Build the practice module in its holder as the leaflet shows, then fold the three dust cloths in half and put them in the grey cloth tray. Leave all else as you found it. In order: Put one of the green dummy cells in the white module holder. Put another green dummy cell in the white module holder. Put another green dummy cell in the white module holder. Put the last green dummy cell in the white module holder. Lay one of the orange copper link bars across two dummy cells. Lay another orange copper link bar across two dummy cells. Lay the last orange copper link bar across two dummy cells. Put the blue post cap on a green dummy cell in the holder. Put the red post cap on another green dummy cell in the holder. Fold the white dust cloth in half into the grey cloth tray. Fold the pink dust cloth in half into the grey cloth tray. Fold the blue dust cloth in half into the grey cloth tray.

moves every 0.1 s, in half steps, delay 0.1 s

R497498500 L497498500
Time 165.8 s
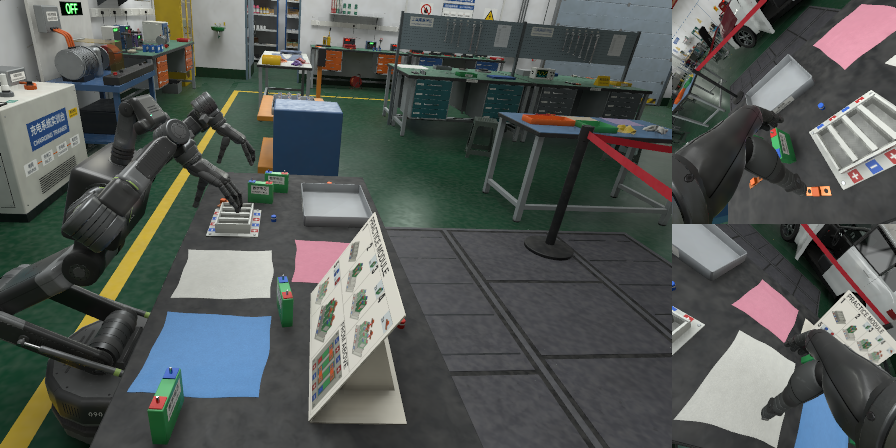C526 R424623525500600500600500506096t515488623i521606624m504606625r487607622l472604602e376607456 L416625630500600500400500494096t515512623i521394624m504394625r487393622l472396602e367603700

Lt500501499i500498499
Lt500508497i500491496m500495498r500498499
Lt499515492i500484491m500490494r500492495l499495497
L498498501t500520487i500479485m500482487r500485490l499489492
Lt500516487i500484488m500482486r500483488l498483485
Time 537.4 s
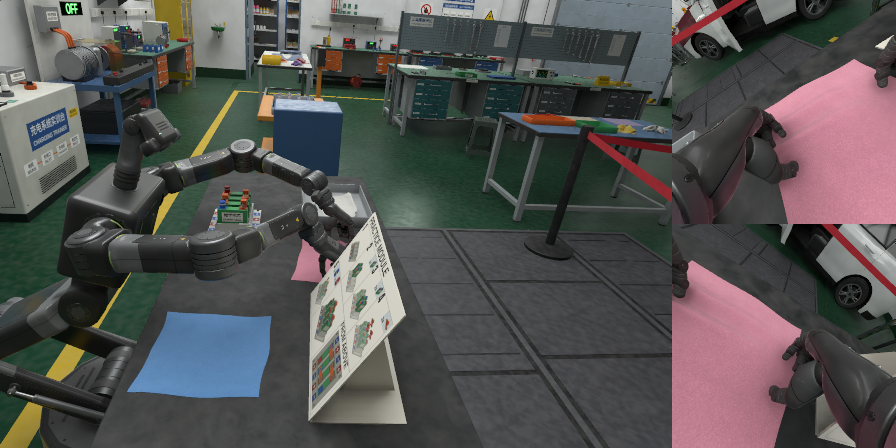C526 R511670518500600507600500492025t515519624i515575625m507544572r490541564l479539558e441619451 L515671567497597476400499507023t515481624i516430624m506457572r490460564l479461558e425617622

Rt502520496i502487497m500500497r500500497l500500497 Lt500485497i500507499m500500497r500500497l501500497
Rt501510498i500498500m500500497 Lt500496500i500500502m500500498r500500498l500500499
Rt500501501i499504502m500500497r500500497l500500498 L500502500t499504502i499492503m500500502r500500501l500500501
Rt500498502i499505503m500500497l500501498 L500504500t499513503i498485504m500500502
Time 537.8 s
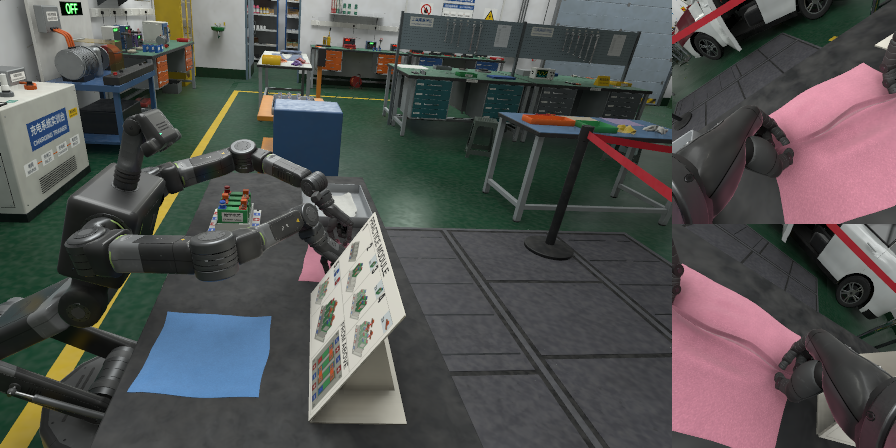C526 R511671518499600507600501492000t516537621i518555621m507544568r490540560l479539554e441619451 L515671567497597476400499507000t516463621i517445621m507457569r490460561l479461555e425617622

R500506500t500497502i499505502m500500497r500501497 Lt499516503i498484503m500500502r500500502l500500502
Ri499504502m500501498r499501499l500501499 Lt498518503i498483503m500500502r500500502l500500502
Rt499496502m500501500r499501500l500501501 Lt498516502i498484502r500500502
R499510498t499496502i499504502m500500503r500500502l500500502 Lt498515502i498485502m500500502r500500502l500500502
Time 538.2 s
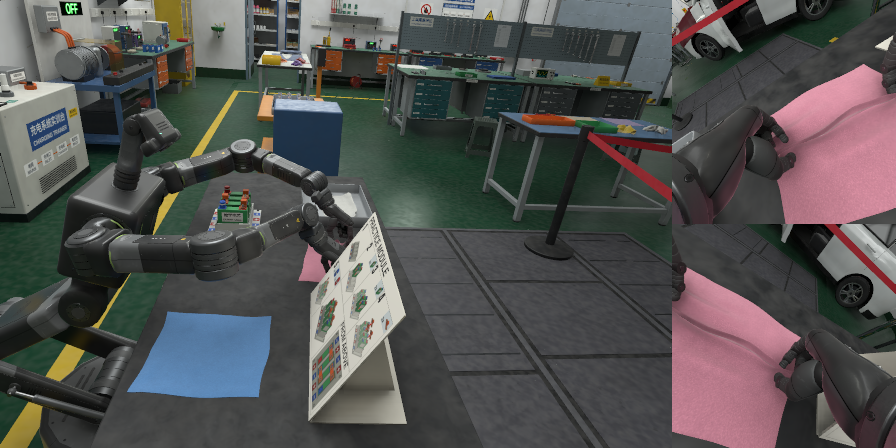C526 R511671518500600507600501492000t516536622i517558623m507544565r490541558l479540552e441619451 L515671567498597476400499507011t516472623i516435624m507457571r490460564l479461558e425617622

Rt499495502i499505502m500499504r500500503l500500503 Lt498513501i498486501m500500502r500500502
Rm499499504r500500503l501499503 Li498488501
R499510498t499496501i499504501m499500503r500500503
Rt499495501i499505501 Lt500499500i500498500
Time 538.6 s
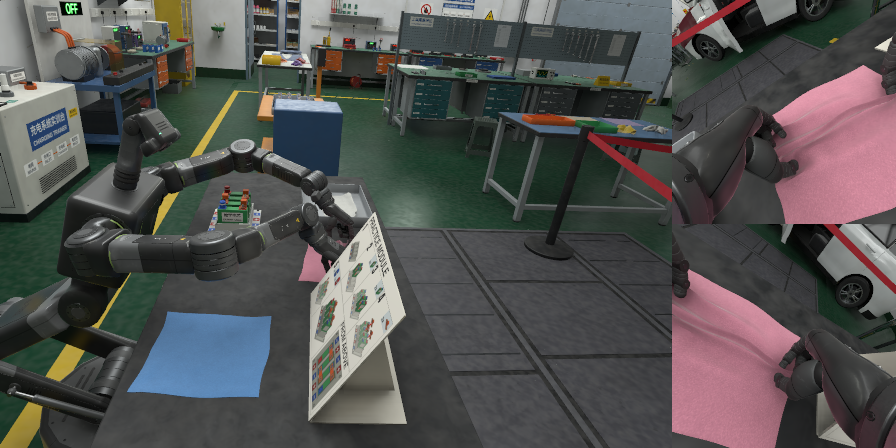C526 R511671518500600507600501492000t516536623i516558624m507543568r490541561l478540555e441619451 L515670567498597476400500507026t515482624i515425625m507457574r490460566l478461560e425617622

Rt499492502i499508502m500500502r500500502l500500502 Lt501484498i502513498m500500499r500499498l501500499
Rt500488502i499511502m500499503r500499503 Lt502470493i503526493m500500497r500500497l501500497
Rt500487502i499512502m500499503r500499503l500500502 Lt503459486i505536487r500500497
Rt499486502i498513502m500500502r500500502l500500502 L500508500m500500497r500500497l501500497
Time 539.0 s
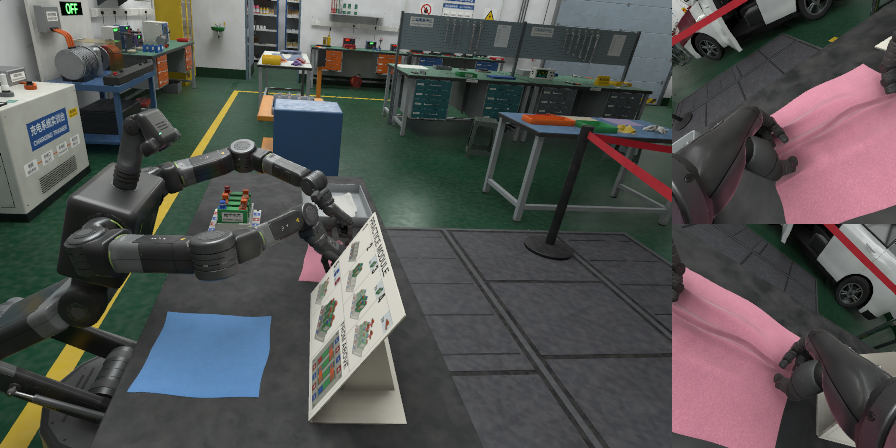C526 R511671518500600507600500492002t516535623i516560624m506543572r490540564l479540558e441619451 L514671567497597476400499507003t517468622i517444621m507457572r490460564l479461558e425617622

Rt499485502i498513502m500501502r500500501 Lt501482494i502509497m500500497r500500497
R496508498t499485502i498514502 L499504498t500491498i500502501m500500497r500500497l500500498
Rt499485502i498514502 L499506498t500495500i500498502m500500497r500500497l500500498
Rt499487501i499514501 Lt499498500i499498502m500500497l500500498
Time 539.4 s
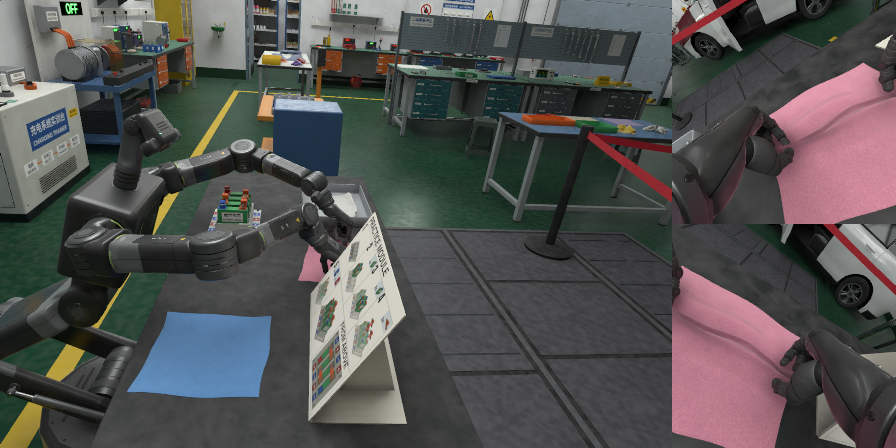C526 R511670518500600507600500492014t515526624i515567625m506543574r490540566l478540559e441619451 L515671567497597476400499507000t517462622i517446622m507457568r490460560l479461555e425617622

Rt499489501i499512501 Lt499499501i499498502m500500497r500499497l500499498
Rt500503500i500500501 Lt499500501i499498501m500500499r500500499l500500499
Rt501517497i502486497m500500498r500500498l500500498 Lt499505501i499494501m500500502r500500502l500500502
Rt502530491i503473491m500500497r500500497 Lt499510502i499490502m499500507r500500504l500501506
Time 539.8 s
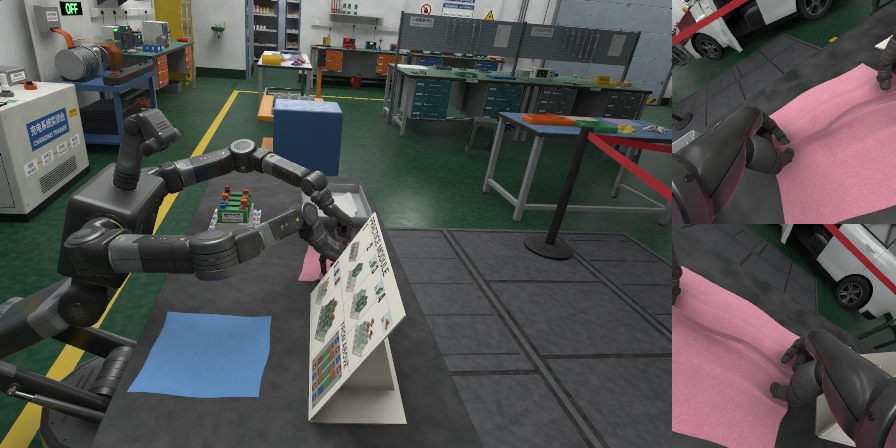C526 R511670518500600507600500492020t515522624i515571625m506543574r490540566l478540559e441619451 L515671567497597476400499507000t516462623i516443624m507456566r491460558l479460553e425617622

Rt503536486i505465486m500500497r500500497l501500497 L499510498t499512502i499490502r499500507
Rt502521492i504478492m500500497r500500497 Lt499513502i499489502m500500505r499499504
R497506500t501511497i501491498m500500497r500500497l501501498 Lt498514502i498488502r500499503l500500502
Rt500505499i499496499m500500497r500500497l501501498 Lt498515502i498488502m500500502r500500502
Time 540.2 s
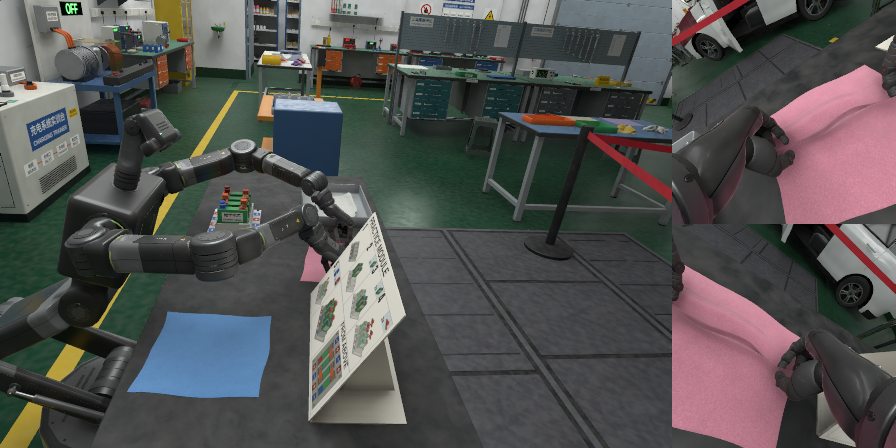C526 R511671518500600507600501492000t517540621i520554622m506544570r490540562l479540556e441619451 L515671567498597476400499507004t516467623i516438624m506457573r490460564l478461559e425617622

R498508501t499502500i497499500m500500497r500500497l500500498 L497510500t498514502i498488502
Rt500500501i499500501m500500497l500500498 Lt498513502i498488502
R499510498t500498501i499502501m500500497r500501497l500500498 Lt498512502
Rt500497501i499503501m500500499r500501499 Lt499499500i500499500
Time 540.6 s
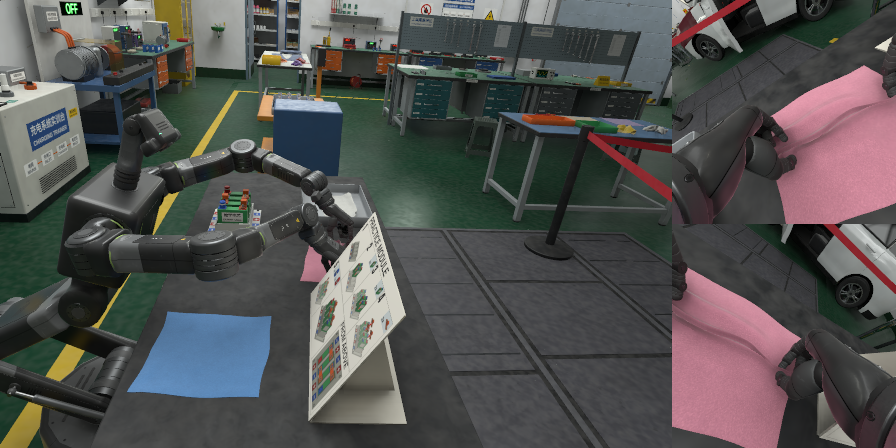C526 R511671519500600507600500492000t515540622i517555623m506544566r490540559l479540554e441619451 L515671566498597476400500507014t516474624i515433625m506457574r490460566l478461560e425617622

Rt500494502i499506502m500500502r500500502l500500502 Lt501486497i502512497m500500498r500500498l501499498
Rt500490503i499509503m500500507r500499504l500499506 Lt501476493i503522493m500500497r500500497
Rt500489503i498510503r500499507 L497510500t502469489i504527489m500500497r500500497l501500497
Rt500488503i498511503m500500505l500499504 Lt502476491i503516493m500500497r500500497l501500497
Rt500486503i498513503r499501503 Lt501486495i501506498m500500497r500500497
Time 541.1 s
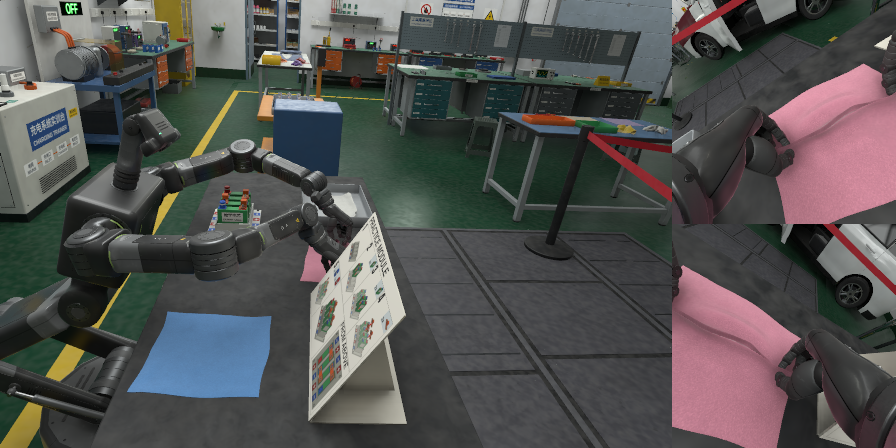C526 R511671519500600507600500492000t515538622i517556623m506543571r491540562l479539558e441619451 L514671567497597476400499507000t516464622i517448621m506457572r490460564l479460558e425617622

Rt500485503i498514503m500500502r500501501 Lt500492498i500501500m500500497r500500497l500500498
R498512497t500484503i498515503r500500501 L502508499t499496499i498498501m500500497r500500497l500500498
R498510497t500485503i498515503 Lt499497500i499497502m500500497l500500498
Rt500485502i498515502 Lt499499501i499497502m500500497r500499498l500499498
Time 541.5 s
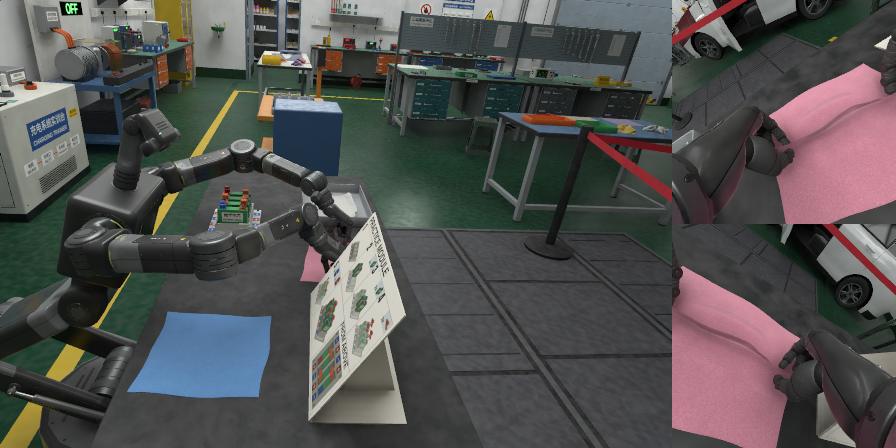C526 R511670519500600507600500492004t516533623i516560624m506543574r490540566l478539559e441619451 L514671567497597476400499507000t517464622i517446622m506456568r490460560l479460555e425617622

Rt499500500i499502500 Li499497501m500500499l500500499
Rt500510498i501493498m500500498r500501498l501500499 Lt499502501i499496501m500500502r500500502l500500502
Rt500518496i502485496m500500497r500500497l501500497 Lt498504501i499494502m500500507r500500504l501501506
Rt502527491i504476491m500500497 Lt498505501l500501505
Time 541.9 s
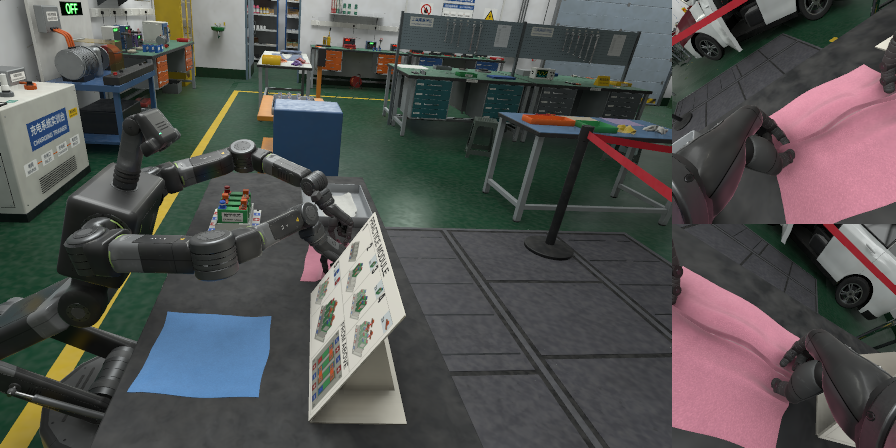C526 R511670519500600507600500492011t516528624i515564625m507544574r490540566l479539559e441619451 L515671567497597476400499507000t517465623i516442624m506456566r490460559l478460553e425617622

R500510497t503535484i505474486m500500497r500500497l501500497 Lt499500501i500498501m500500506r500500505l500500504
R503508498t503531486i504479489m500500497r500500497 Lt499493499i500504499m500500501r500500502l500500501
Rt503528487i504481490m500500497r500500497l500501498 L497510500t500487496i502509496m500500497r500499498l501499498
Rt503527488i503482491m500500497r500500497l500500498 Li502509497r500500497
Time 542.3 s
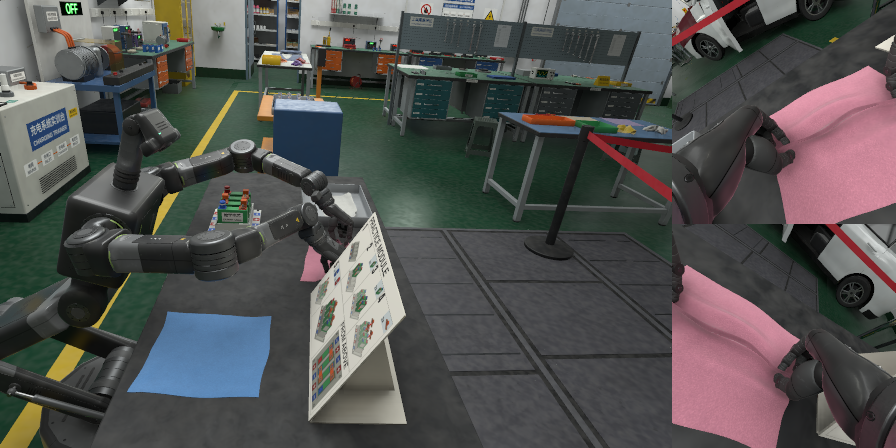C526 R510671519499600507600501492000t516536623i517551621m507544570r491540562l479539556e441619451 L515671567497597476400499507000t517465624i516442624m507457573r490460564l478461559e425617622

Rt504532485i505477488m500500497l500500498 Lt501481493i503514495m500500497r500500497
R500510497t504533484i505476486m500500497r500501497l500501498 L502508499t502472487i504522489m500500497r500500497l500500498
Ri505475486m500500497 Lt503467483i504526485m500500497l500500498
Rt504534483i505474485m500500497l500501499 Lt503466482i504527484m500500497r500500497l500500498
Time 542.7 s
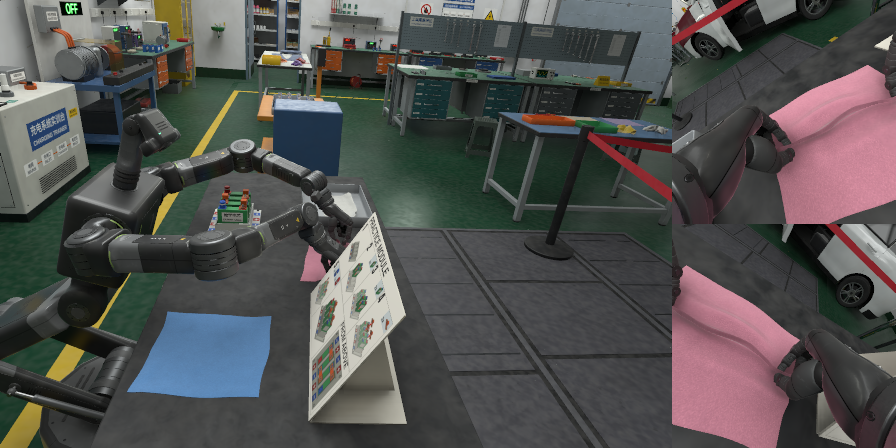C526 R511671519499600507600501492000t516536623i517551622m507544566r491540558l479540553e441619451 L514671567497597476400499507000t517462623i518447623m507457569r490459561l479460556e425617622

Rm500501498r499501499l500501499 Lm500500497r500499497l500499498
Rm500501498 L500508500m500500497l500499498
Rt504535483r499501499l500501499 Lt503466482i505528483l500499498
Rr500501499 Lm500499498r499499499l500499498
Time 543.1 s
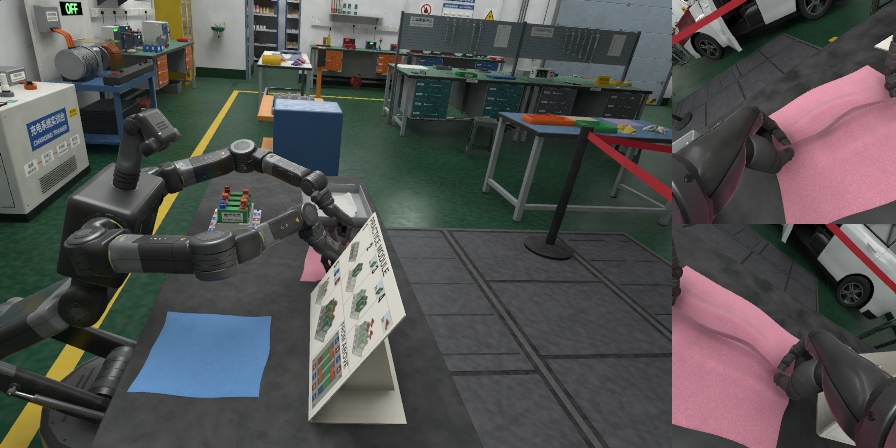C526 R511671519500600507600501492000t516536623i518551623m507545563r490541557l478541552e441619451 L514671567497597476400499507000t517462623i517447623m507456565r491459557l478459553e425617622

hold
Rt504535482i505473484r500501499 Lr499499499
Lr500499499
R503510498
R503508498 L500506500
R503504498t504536482 L500502500
R500498497 L500498500
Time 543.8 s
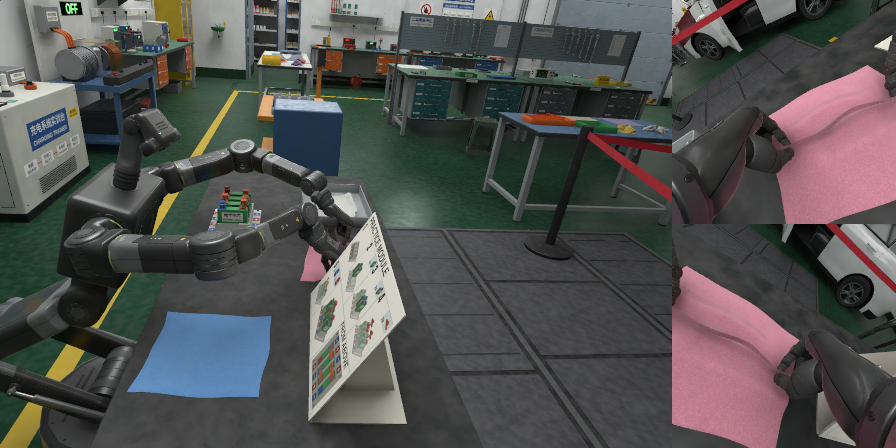C526 R511671519499600507600501492000t516536623i517551623m507545562r490543556l478542551e441619451 L514671567497597476400499507000t517462623i517447623m507455563r490457556l478458551e425617622

R500492497 L500492500
R499484498 L500482500
R497476500i506472483 L497474500
R496468501 L496466498
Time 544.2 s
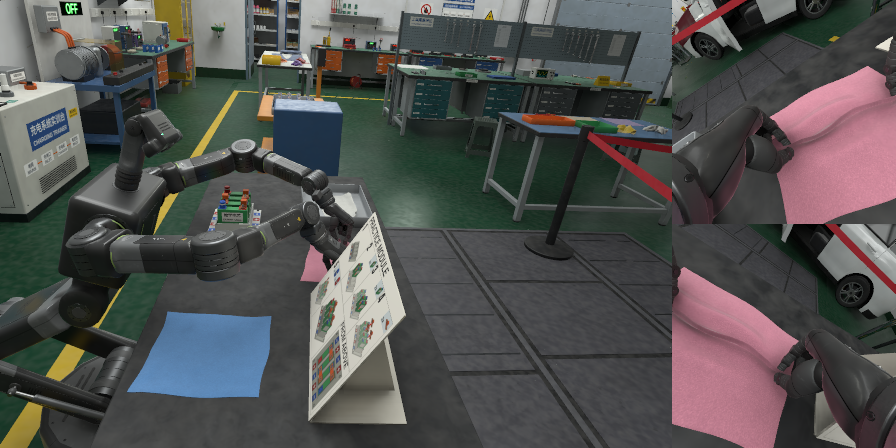C526 R511669518499600507600501492000t516537624i517552623m507545562r490543556l478542551e441619451 L515669567497597476400498507000t516461623i517447623m507455563r490457556l478458551e425616622

R496466498 L494466499
R497472500 L497472500
R499480498 L499480498t504466482
R500480500 L499478498
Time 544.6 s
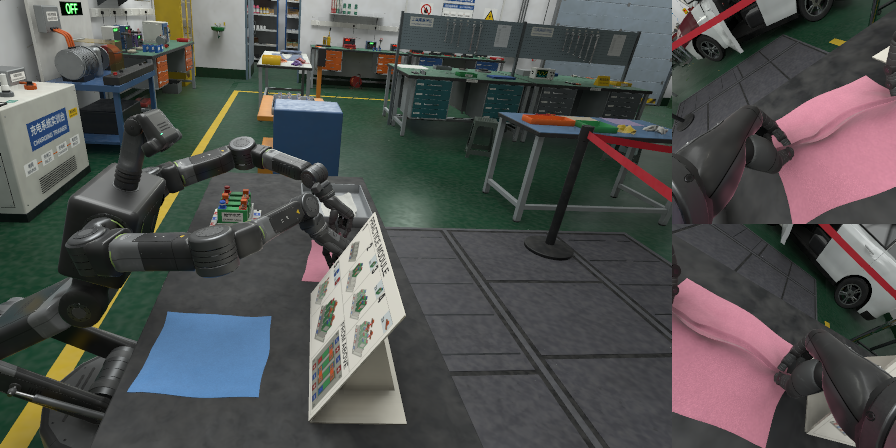C526 R511663518500600507600501492000t515537624i517552623m507545562r490543556l478542551e440616451 L515664567497597476400499507000t516461623i517447623m507455563r490457556l478458551e424614622

R500472500 L499470498
R497462500 L497458500
R497456500 L497452500
R497452500e496478511 L497450500e500482490
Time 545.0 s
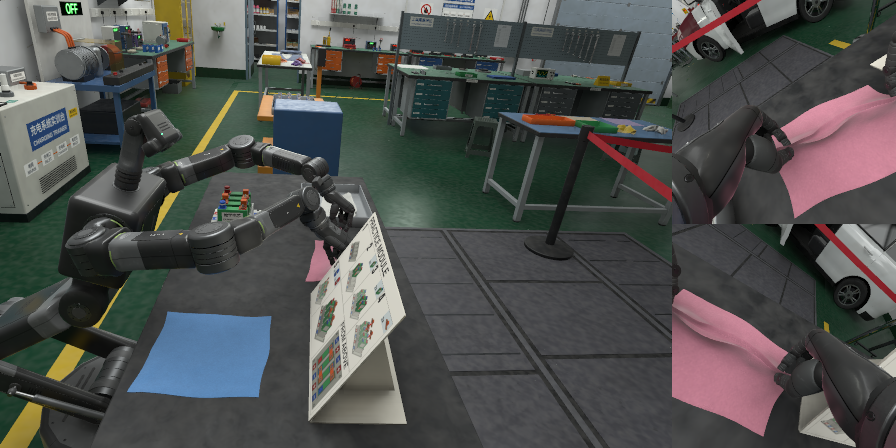C526 R511658518500600507600501492000t515537624i517552623m507545562r490543556l478542551e440614452 L515658567497597476400499507000t516461623i517447623m507455563r490457556l478458551e424612622

R498450501e497476512 L496450498e501478484
R497450500e497478512 L494448499
R497452500e496480511 L493448500
R496452501500498500500e496480511 L490448503
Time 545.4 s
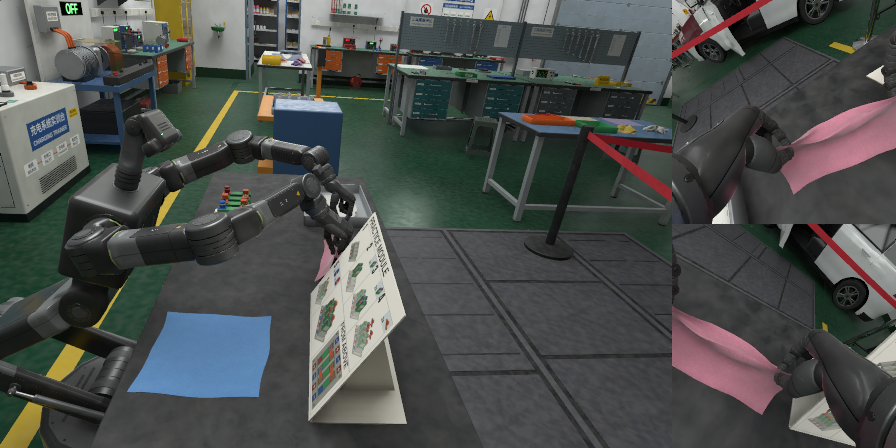C526 R511649519500600507600501492000t515537624i517552623m507545562r490543556l478542551e439610453 L514648567497597476400499507000t516461623i517447623m507455563r490457556l478458551e423608620

R497452502e496484511 L485450504500496500500
R494452505500494500500 L482450506502494499500
R494450505500492500500 L478452507502490499500
R492450506502488499500 L476454508502490499500
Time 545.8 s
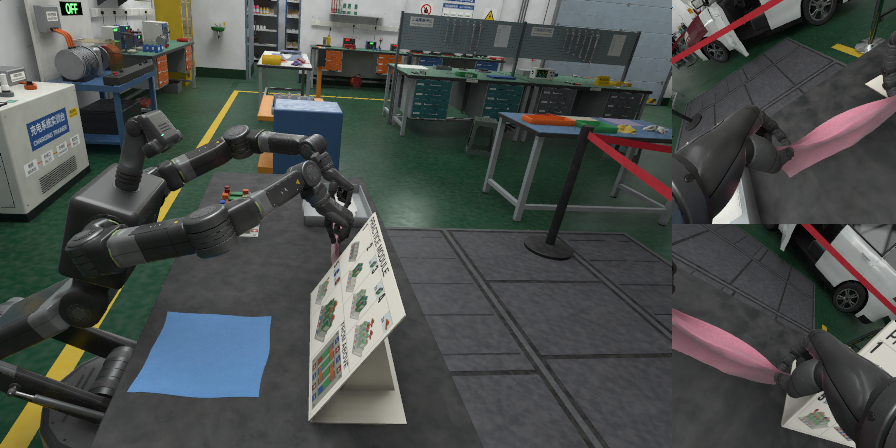C526 R510640519499600507600501495000t515537624i517552623m507545562r490543556l478542551e438606455 L512639568498597476400499504000t516461623i517447623m507455563r490457556l478458551e421604621

R490452507502488499500 L475454510502490499500
R490456507502488499500 L475458510502490499500
R490460507502490499500 L475462510500492500500
R492466506502492499500 L478470507501492502500
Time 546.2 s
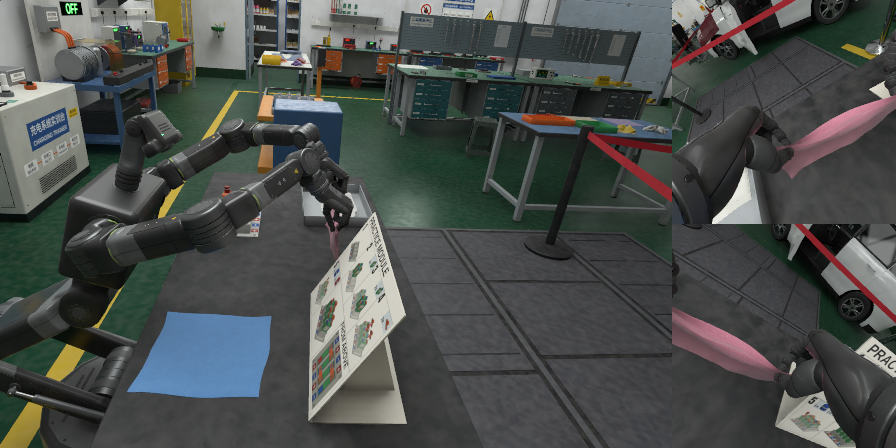C526 R509631521499600508600500503000t515537624i517552623m507545562r490543556l478542551e437603455 L508631570501597477400500497000t516461623i517447623m507455563r490457556l478458551e417599623

R494472505500494500500 L482474503e489482499
R495480504500496500500 L487482503502496499500
R496486501 L490486500
R497492500500498500500 L494494502500498500500
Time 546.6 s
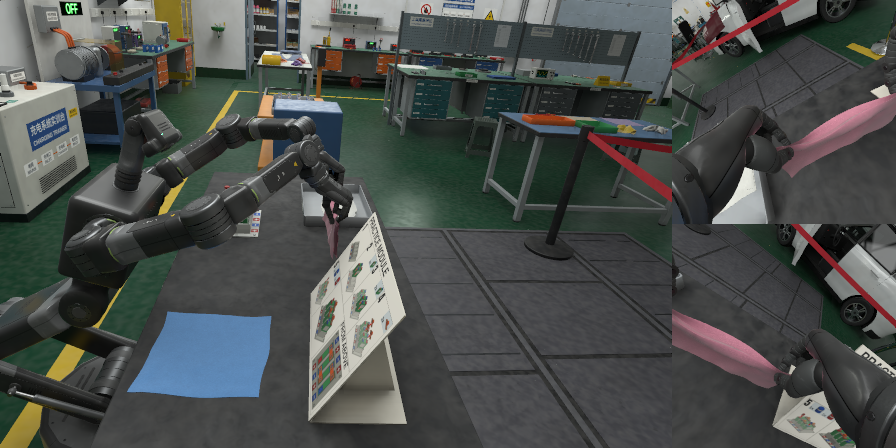C526 R508627522499600508600500506000t515537624i517552623m507545562r490543556l478542551e436601457 L505626571502597478400500494000t516461623i517447623m507455563r490457556l478458551e414595623

hold
hold
hold
hold
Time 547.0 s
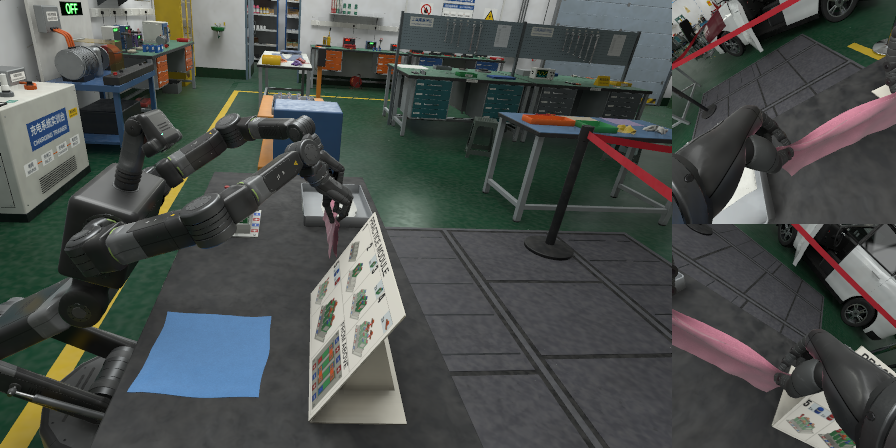C526 R508626522499600508600500507000t515537624i517552623m507545562r490543556l478542551e436601457 L505626571501597477400500494000t516461623i517447623m507455563r490457556l478458551e414595624

hold
R497498500
B500501500
B500507500
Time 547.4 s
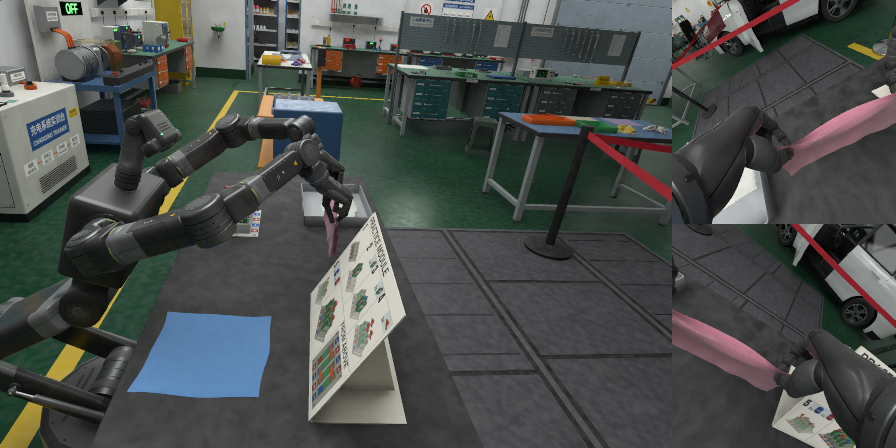C526 R508626522499600508600500507000t515537624i517552623m507545562r490543556l478542551e436601457 L505626571501597477400500494000t516461623i517447623m507455563r490457556l478458551e414595624

L497498500 B500516501
B501527501
R496498508500500500500 B501536501
R498498507 B501545501
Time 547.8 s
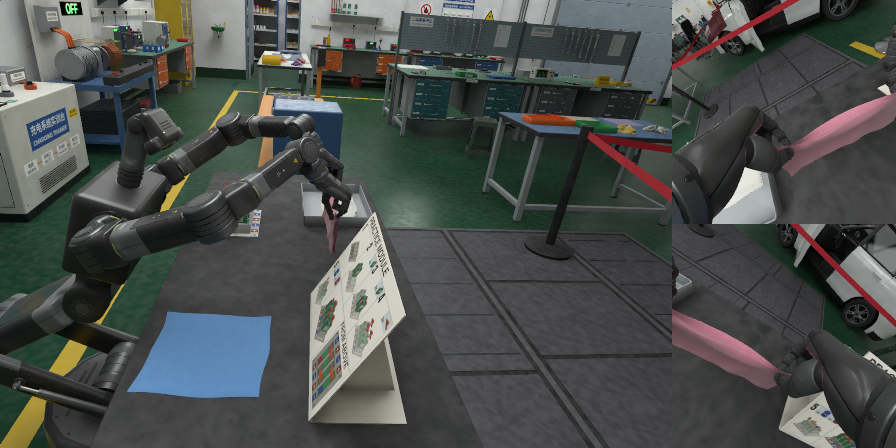C526 R508626529499600508600500507000t515537624i517552623m507545562r490543556l478542551e436601463 L504626578502598478400500493000t516461623i517447623m507455563r490457556l478458551e414595630

B501553502
B502559502
B502564502
B502566502
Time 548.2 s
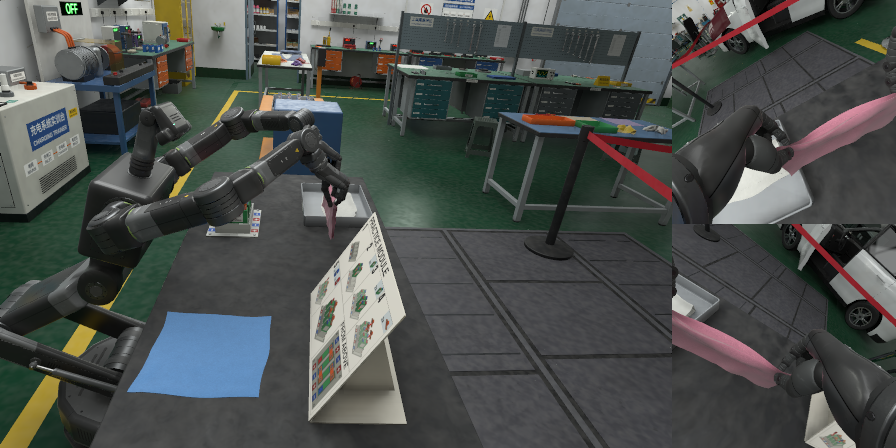C526 R507626553499600508600500507000t515537624i517552623m507545562r490543556l478542551e435601485 L503626602502597478400500493000t516461623i517447623m507455563r490457556l478458551e412595652

B502568502
B502568502
B501568502
B501564502
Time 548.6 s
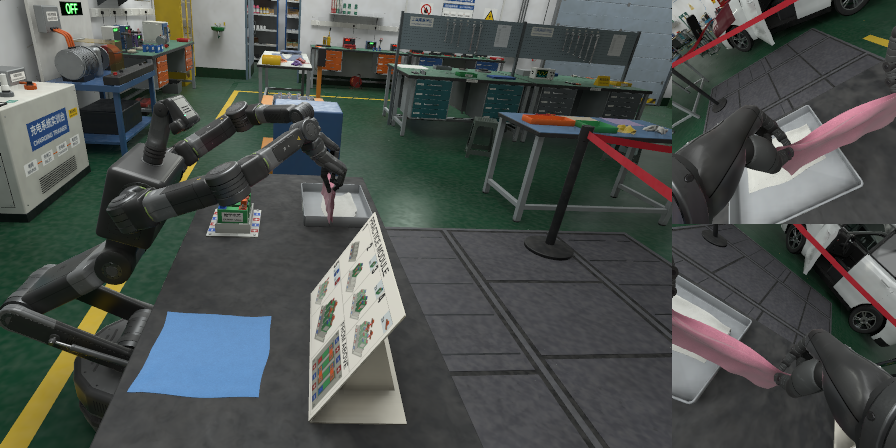C526 R506626583499600508600500508000t515537624i517552623m507545562r490543556l478542551e434601513 L501626632502597477400500492000t516461623i517447623m507455563r490457556l478458551e410595680

B502559502
B502552502
B501545501
B501536501
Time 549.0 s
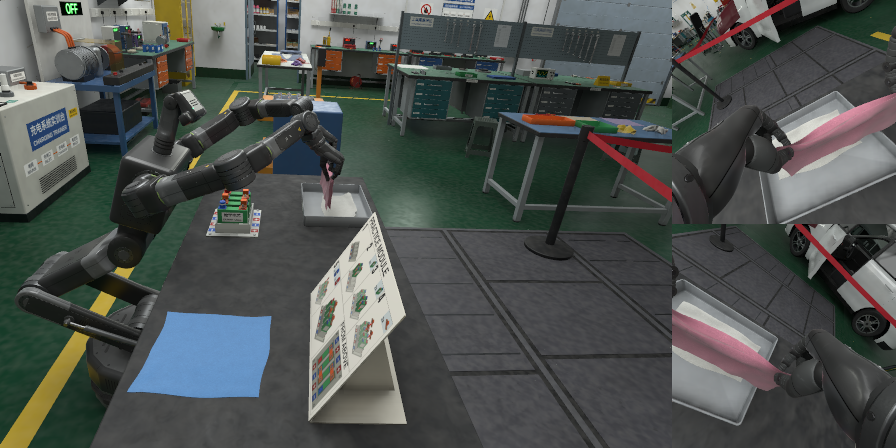C526 R504626608499600508600500509000t515537624i517552623m507545562r490543556l478542551e433601539 L500626657502597477400500492000t516461623i517447623m507455563r490457556l478458551e408595706

B501527501
B500516501
hold
hold
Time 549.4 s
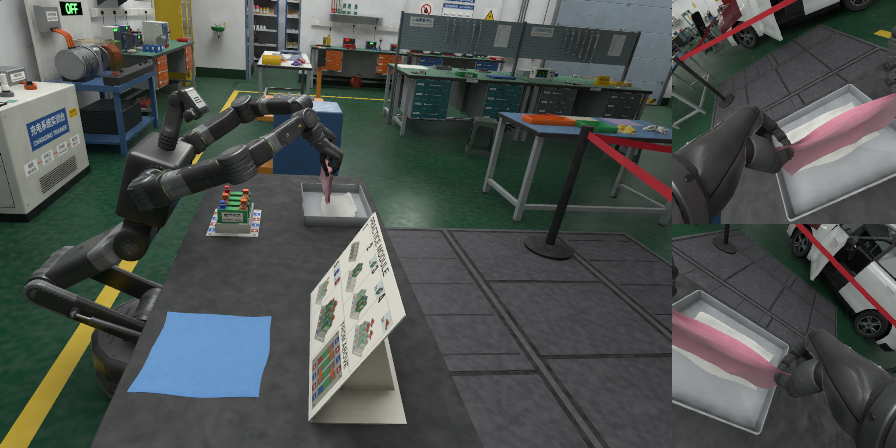C526 R503626619499600508600500509000t515537624i517552623m507545562r490543556l478542551e433601551 L499626668502597477400500492000t516461623i517447623m507455563r490457556l478458551e407595718

hold
hold
hold
hold
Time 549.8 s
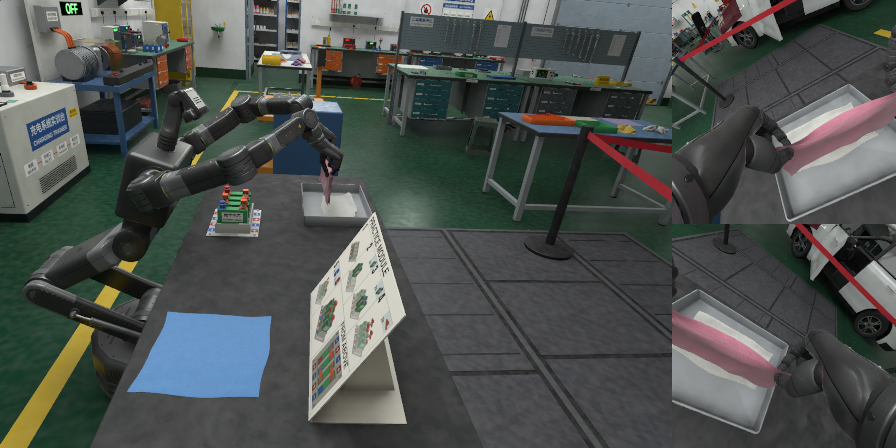C526 R503626618499600508600500509000t515537624i517552623m507545562r490543556l478542551e433601551 L499626667502597478400500492000t516461623i517447623m507455563r490457556l478458551e407595718

hold
hold
hold
hold
hold
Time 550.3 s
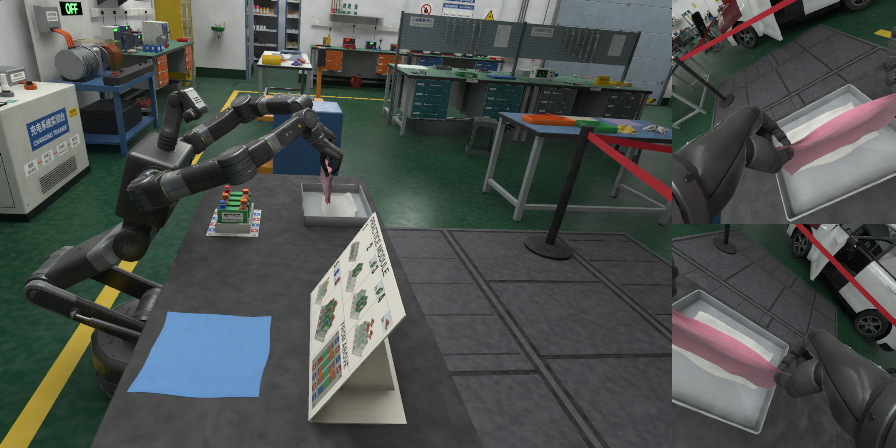C526 R503626618499600508600500509000t515537624i517552623m507545562r490543556l478542551e433601551 L499626667502597477400500492000t516461623i517447623m507455563r490457556l478458551e407595718

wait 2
R494500499 L494500499
R493504500 L493504500
R490508500 L490508500
R487510500 L486510501
R482514499 L482514499
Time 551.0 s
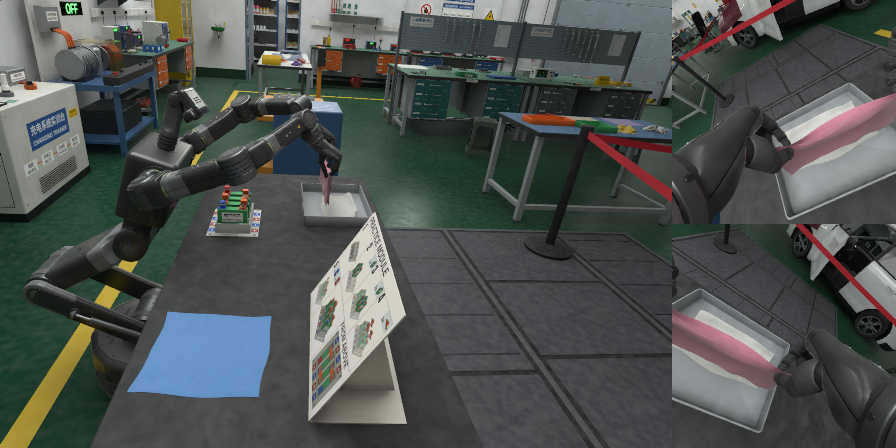C526 R502627618499600508600500509000t515537624i517552623m507545562r490543556l478542551e433602551 L498628667502597477400500492000t516461623i517447623m507455563r490457556l478458551e407595719

R478518501 L478516501
R477520500500498500500 L477518500500498500500
R478522501 L476520501
R478520501 L477520500
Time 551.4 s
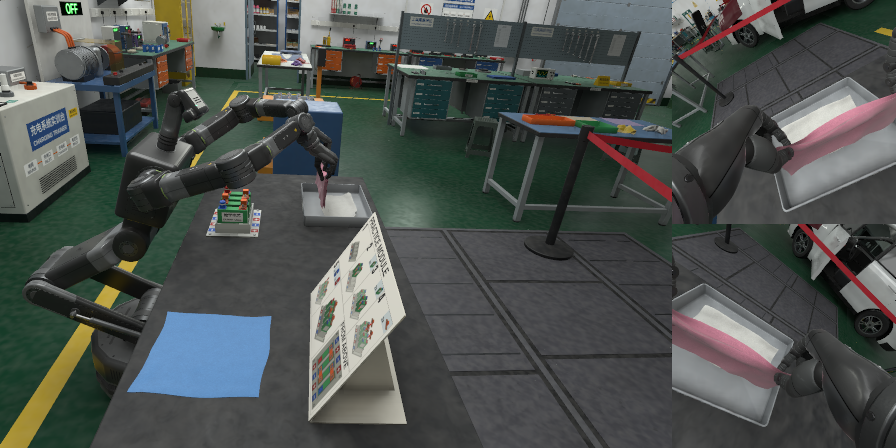C526 R499631619499600508600500509000t515537624i517552623m507545562r490543556l478542551e432603548 L494631667502597477400500491000t516461623i517447623m507455563r490457556l478458551e405596722

R478520501 L478520501
R477520503 L478520501
R477520500 L477520503
R477520500 L477520503500498500500
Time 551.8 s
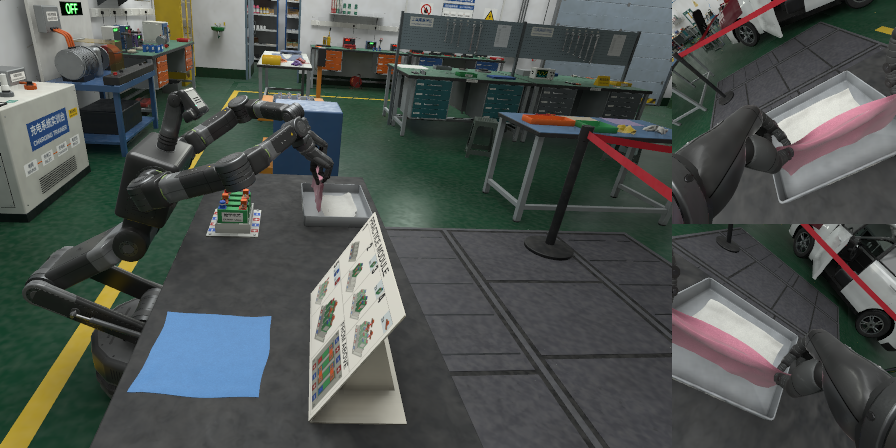C526 R495636619499600508600500510000t515537624i517552623m507545562r490543556l478542551e432604545 L490636668502597477400500491000t516461623i517447623m507455563r490457556l478458551e403597726

R477520500502498499500 L477520500
R480522503 L480520500e492500509
R483524501 L483522501
R490526500 L490524500
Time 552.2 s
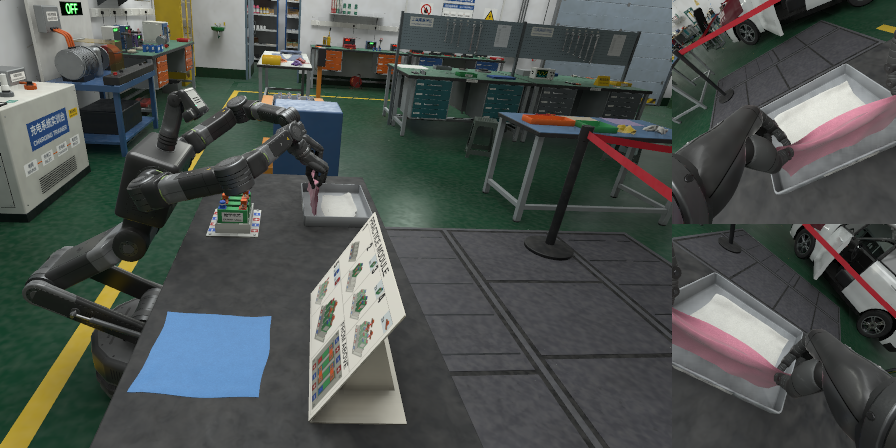C526 R491640620499600509599500510000t515537624i517552623m507545562r490543556l478542551e432606542 L486640668502597477401500490000t516461623i517447623m507455563r490457556l478458551e400598728

R497526500 L496528501
R507526502 L506526501
R513522500e504506505 L511522501
R518516501e506506511 L518516501
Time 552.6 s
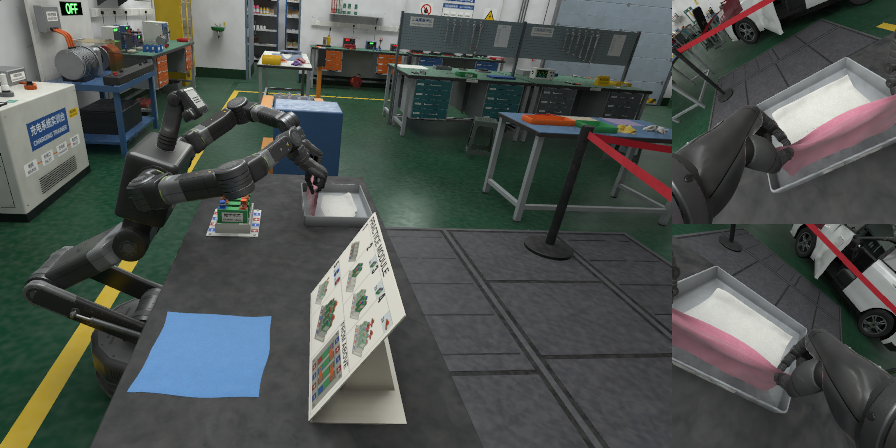C526 R492645620499600509599500510000t515537624i517552623m507545562r490543556l478542551e433609541 L486645669502597477401500490000t516461623i517447623m507455563r490457556l478458551e400599730

R523510500 L524512502
R527508502 L527508502
R527508502 L527508502
R527508502500500500500 L526508500
